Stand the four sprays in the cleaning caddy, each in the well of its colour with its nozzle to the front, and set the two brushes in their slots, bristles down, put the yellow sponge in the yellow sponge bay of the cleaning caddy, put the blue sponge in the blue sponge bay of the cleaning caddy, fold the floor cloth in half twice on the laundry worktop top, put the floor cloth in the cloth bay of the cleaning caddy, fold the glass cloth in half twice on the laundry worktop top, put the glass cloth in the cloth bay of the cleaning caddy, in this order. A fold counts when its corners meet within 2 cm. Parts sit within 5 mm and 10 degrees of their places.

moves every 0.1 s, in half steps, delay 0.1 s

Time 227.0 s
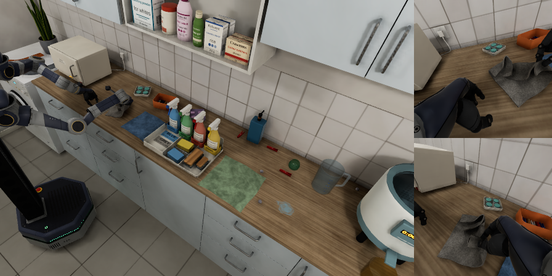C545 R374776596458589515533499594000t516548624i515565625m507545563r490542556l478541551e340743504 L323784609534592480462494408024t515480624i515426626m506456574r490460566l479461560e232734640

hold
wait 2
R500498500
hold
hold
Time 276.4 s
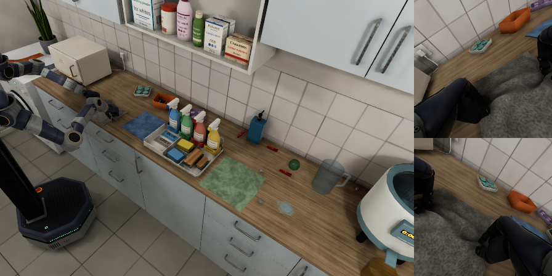C545 R357795589489599511563499577001t515534625i516555626m506543574r490540566l478539559e338751484 L324795618513599491437501423000t516463625i516446626m506455563r490457556l478458551e231738638

Rt501515495i503483494
Rm500500497r500500497
Rm500500497r500500497l501501497
Rt501515495m500500497
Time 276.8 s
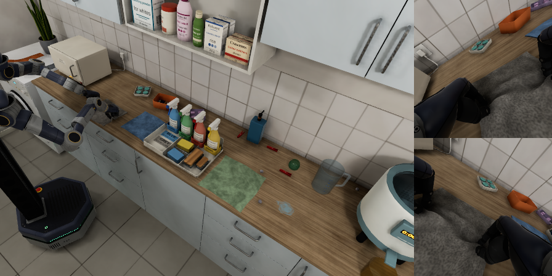C545 R357795589489599511563499577000t516534625i517551625m506543571r490540562l479539557e338751484 L324795618513599491437501423000t516463625i516446626m506455563r490457556l478458551e231738638

Rt501516495m500500497r500500497
Rm500500497r500501497l500500498
Rm500500497l500500498
Ri502486494m500500497r500501497
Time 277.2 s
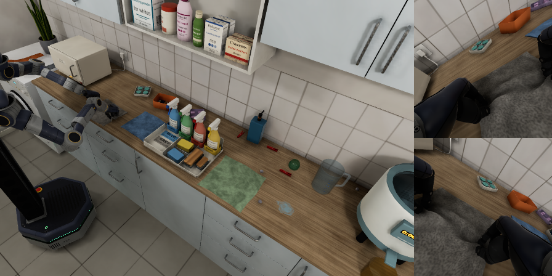C545 R357795589489599511563499577000t516534625i518551625m506544567r490541559l479540553e338751484 L324795618513599491437501423000t516463625i516446626m506455563r490457556l478458551e231738638

Rm500500497l500501498
R496492498m500501498r500501498 L499488497
R494476499e511486501 L500470496
R494458499m500501499r499502499l500501499 L500454496
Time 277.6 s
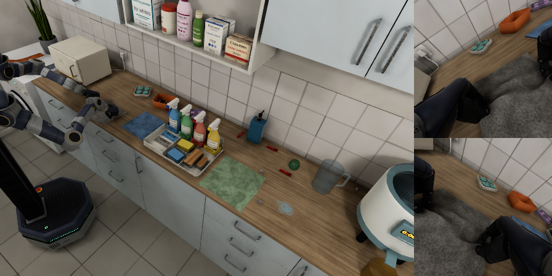C545 R356794589488599510563499577000t517535624i521550626m506544563r490541556l479541551e339751484 L324794617513599491437501423000t516463625i516446626m506455563r490457556l478458551e231737638

R495446497 L498446495
R493438492l500501500 L494440490e508472511
R490436485 L489438483e508470511
R481438472500498500500 L479438471500498500500e510476507
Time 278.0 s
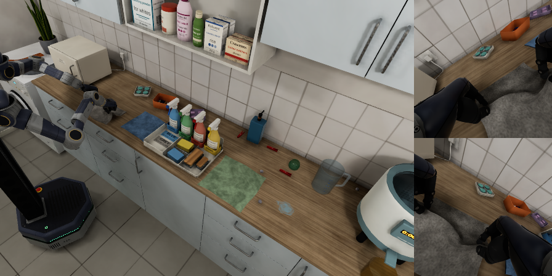C545 R355782588489599511564499577000t515536624i521550625m506545563r490543556l478542551e342747484 L324782616513599491437502423000t516463625i516446626m506455563r490457556l478458551e232733640

R471442460 L470442457e511480506
R465444450500498500500 L462444447500498500500e514486503
R462446444500496500500 L461446441e522488500
R459454440497496501500 L456454437499498502500e533488497
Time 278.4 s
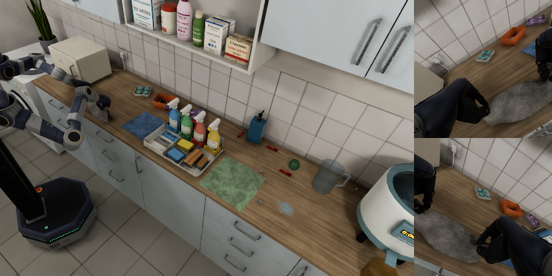C545 R349770579489599511562498578000t514536624i521550625m506545563r490543556l478542551e343744479 L317769607514599491438502422000t516463625i516446626m506455563r490457556l478458551e234728642

R458462438496496503500 L453464435498496504500e539492495
R455476436495496504500 L452480432495496504500e543500491
R452492432493498505500 L450492427493496505500e551482493
R452500432492496507500 L450500427493498505500e557456494
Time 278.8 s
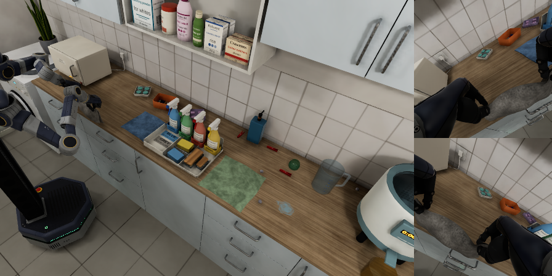C545 R339763565487599508560501580000t513536624i521549625m506545563r490543556l478542551e343744470 L307762592512599489440499420000t516463625i516446626m506455563r490457556l478458551e241727641

R454502433493496505500 L451502429493498505500e563440492
R461502446493496505500 L458504442495498506500e558448488
R471502460 L470502457495498504500e546462486
R484500478 L483502476e527474492
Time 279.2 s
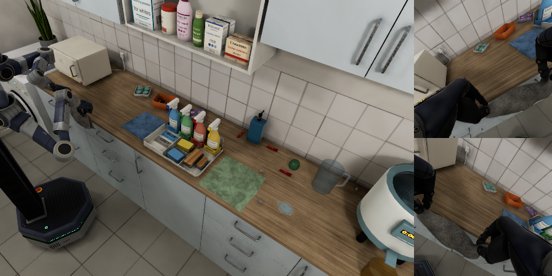C545 R331763553484599504559507581000t513537624i521549625m506545563r490543556l478542551e339746461 L298762580510599486441494419000t515463625i516447626m506455563r490457556l478458551e254716639

R492502494497500501500
R497514501496500503500t504513496 L498514499498500504500e498488504
R499530502495500504500 L497532501495500504500e491486504
R500548500494500503500 L497548501494500503500e483502507
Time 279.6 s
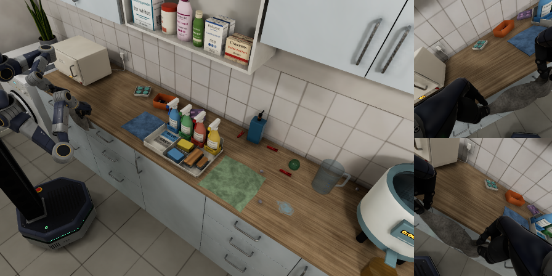C545 R329766551482598501558510581000t512537624i521549625m506545563r490543556l478542551e338747459 L296765577508598484442491419000t515463625i516447626m506455563r490457556l478458551e258712637

R500560500494500503500 L500560500493500505500e483516507
R499566502493500505500 L502566501493500505500
R501566503493500505500 L501566503493500505500
R506562510493500505500e491512504 L506560510493500505500e467538507
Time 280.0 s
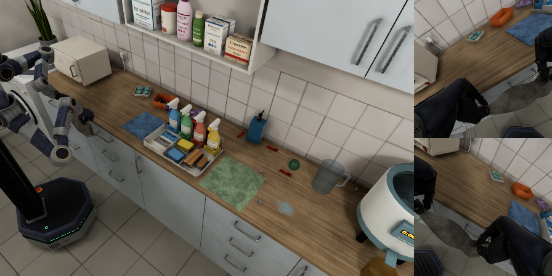C545 R329779551478597496557516580000t512537624i521549625m506545563r490543556l478542551e334751458 L296779577504598478443484420000t515463625i516447626m506455563r490457556l478458551e255715639

R512556520493500505500e502504517 L514556521493500505500
R523540534494500503500 L523542534494500503500
R531524548 L531524548495500502500
R538514553497500501500 L537512555
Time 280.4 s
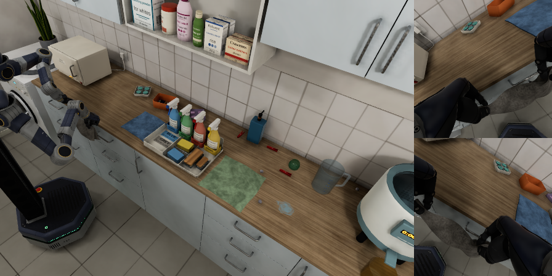C545 R333790557474596491557523579000t512537624i521549625m506545563r490543556l478542551e334753462 L300790582500596473443478421000t515463625i516447626m506455563r490457556l478458551e248720640

R538508556 L538508556497500501500e475484509
R539504559499500502500 L540506557e482480509
R541502560499500502500 L543502561497500501500e486482506
R542502558497500501500 L543500561496500503500e491486504
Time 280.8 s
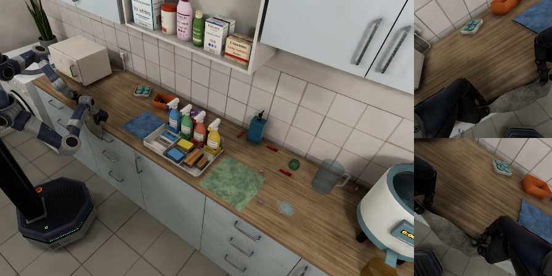C545 R342792570473596489556525579000t512537624i521549625m506545563r490543556l478542551e339750475 L309792595499596471443476421000t515463625i516447626m506455563r490457556l478458551e242717643

R544502559 L540500562e497492501
R544500559499502502500 L541500560497500501500e499490502
R540500557499502502500 L539500559
R539500554498500499500 L538498556499500502500
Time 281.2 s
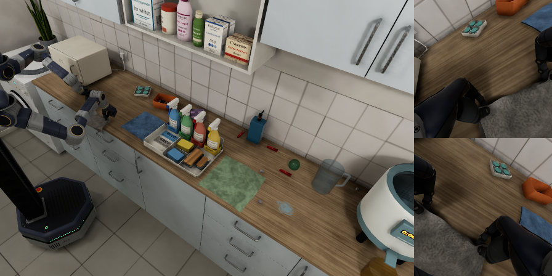C545 R352793583471595487556528578000t511537624i521549625m506545563r490543556l478542551e343744489 L319792609497595469444473422000t515463625i516447626m506455563r490457556l478458551e240714643

R538500552497500501500 L536498553497500501500
R533498544 L532500546497500501500
R526498536500500500500 L525500538e515498497
R515498519 L514498521
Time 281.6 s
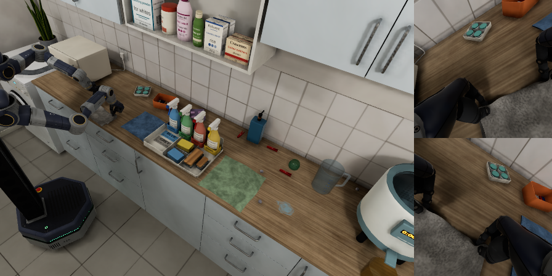C545 R360793594470594484555530578000t511537624i521549625m506545563r490543556l478542551e343738503 L327792620496594467444470423000t515463625i516447626m506455563r490457556l478458551e242715643

R504498505
R499498497 L499498497
hold
hold
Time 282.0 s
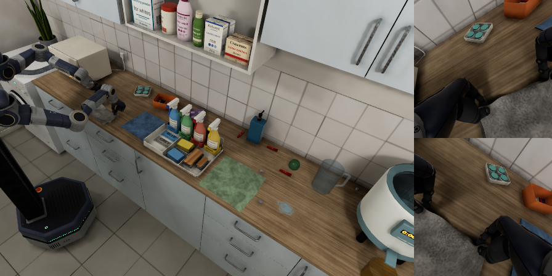C545 R361793596470594485555530578000t511537624i521549625m506545563r490543556l478542551e342737507 L328792622496594467444471422000t515463625i516447626m506455563r490457556l478458551e243714643

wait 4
R500500496
hold
hold
hold
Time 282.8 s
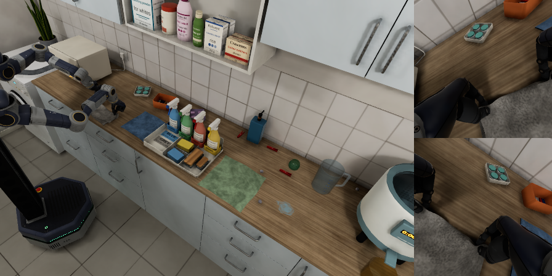C545 R362793596470594485555530578000t511537624i521549625m506545563r490543556l478542551e342737507 L328792622496594467444471422000t515463625i516447626m506455563r490457556l478458551e243714643

Rt505511496i498489495
Rt504505498i497496498m500499504r500499502l500499501
Rt504496500i497509500m500499509r500498507l501498506
Rt506492501i497516500m500500508r500498506l501498505
Rt507491501i498517500m500500506
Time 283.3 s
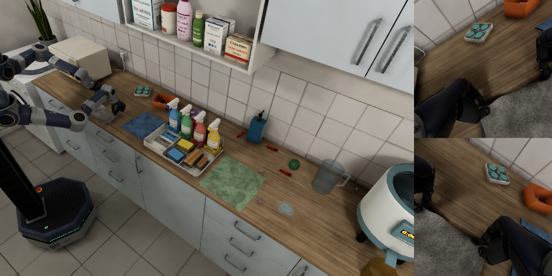C545 R362793596470594485555530578000t511535623i517553625m506544569r490541560l478540554e342737507 L328792622496594467444471422000t515463625i516447626m506455563r490457556l478458551e243714643

Ri498511500m500499503r500500502l500500502
Rt500498500i499504500m500499503r500500502
Ri499500500m500500502l500500502
Rr500500502
Rr500500502l500500502
